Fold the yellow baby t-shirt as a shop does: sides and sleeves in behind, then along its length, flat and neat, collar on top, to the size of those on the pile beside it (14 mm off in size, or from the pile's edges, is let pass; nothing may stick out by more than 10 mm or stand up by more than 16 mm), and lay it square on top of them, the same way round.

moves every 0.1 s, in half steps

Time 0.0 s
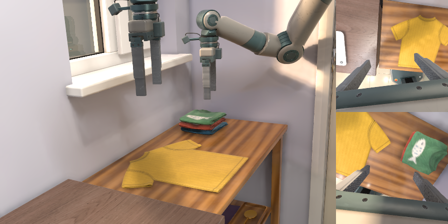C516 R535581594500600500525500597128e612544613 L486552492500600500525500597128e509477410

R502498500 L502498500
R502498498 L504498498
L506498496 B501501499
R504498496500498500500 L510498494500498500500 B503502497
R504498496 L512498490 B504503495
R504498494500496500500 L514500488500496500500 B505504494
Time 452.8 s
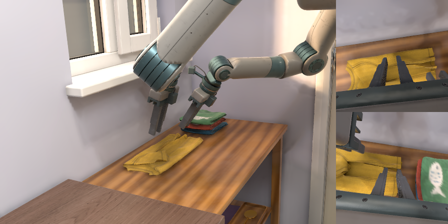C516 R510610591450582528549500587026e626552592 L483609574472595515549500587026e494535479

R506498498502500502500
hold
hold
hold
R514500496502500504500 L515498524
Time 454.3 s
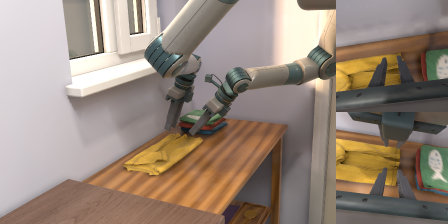C516 R518615589443576532549500587029e638556589 L496614599469594517549500587029e499531507

R500518498 L508520506e501492520
R500518498 L504522504
R502518500 L502522502
R502516498 L504524502
R502516498500500502500 L504524500
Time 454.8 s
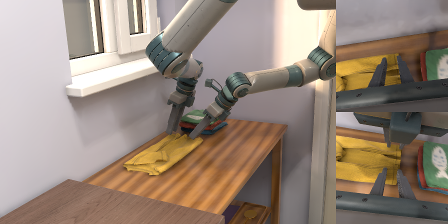C516 R518619589443576532549500587029e638556588 L497618601468593518549500587029e500530510

R502516498 L502524500
R502514500 L502522500
R500512500 L502520498
R502510500 L502516498
R502506498
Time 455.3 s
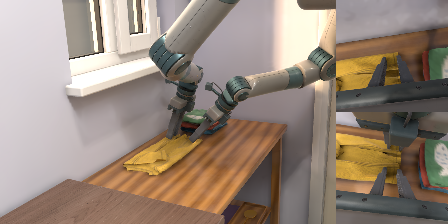C516 R518623589443575532549500587029e638557587 L497624601468593518549500587029e502532511

hold
L502502498
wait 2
Re498504490
Re505512464
Re510520438
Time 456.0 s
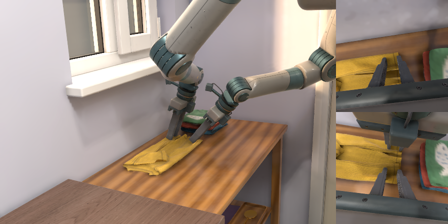C516 R518623589443575532549500587029e639557585 L497624601468593518549500587029e502532511

Re512524422
Re510522414
Re507520410
Re503516408
R502502500e497512408
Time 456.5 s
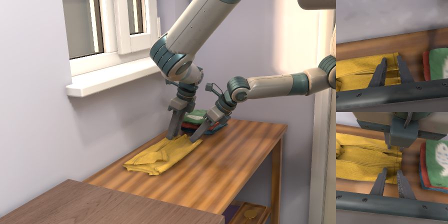C516 R518623589443576532549500587029e641562569 L497624601468593518549500587029e502532511

Re494508420
hold
hold
hold
hold
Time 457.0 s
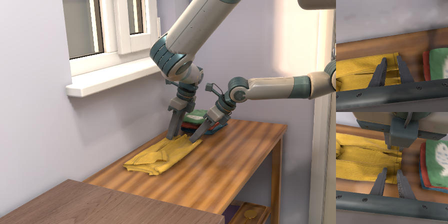C516 R518623589443575532549500587029e641563558 L497624601468593518549500587029e502532511

hold
R504502500500500500497 L502502500498500500497
R504502502 L504502502
R506502504500500500497 L504502504500500500497
R506502506 L506502504
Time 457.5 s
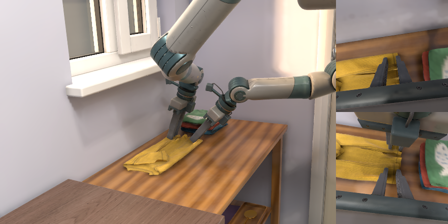C516 R518623589442575532549500587023e641563559 L497624601468593518549500587023e502532511

R506502506500500498497 L506502504500500500497
hold
R506502504500500498497 L504502502500500500496e500494512
R506502506 L504502502
R506502506500500500497 L504502502500500500497
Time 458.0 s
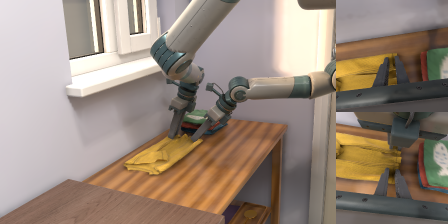C516 R519623590443575532549500587017e641563559 L498624602468593518549500587017e502531513

L504502504
R506502504500500500496 L504502504500500498496
R506502506 L506502504
hold
L504502502500500500500
